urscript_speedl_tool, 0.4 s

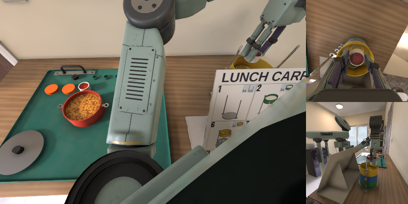R 333 254 377, 0 100 0, 97 0 26, 42. Base. Head -33 55. Camera 437, 0 82 57, 100 0 0

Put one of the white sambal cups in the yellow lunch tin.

speedl(in_tool([-0.002, 0.004, 0.094, -0.01, 0.02, -0.04]), a=5)
rq_move(171)
set_base([0.000, 0.000, 0.000])
set_head([0.00, 0.00])
